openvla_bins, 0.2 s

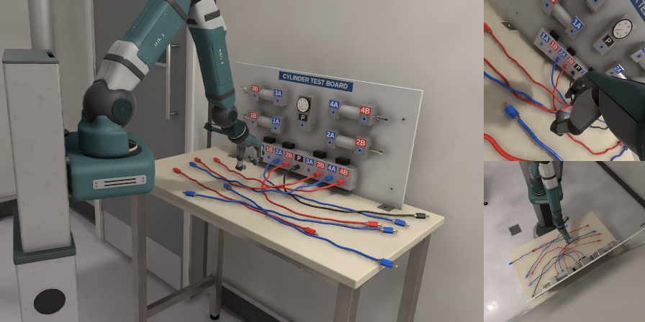R 25 24 1431, 1 92 39, 73 -27 62, 20, tips 17 22 106, 17 71 108, 6 43 74. Base. Camera 1396, 5 -95 -31

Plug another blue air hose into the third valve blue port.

120 128 126 145 143 144 53 128 128 128 128 128 128 128 128 128 128 128 128
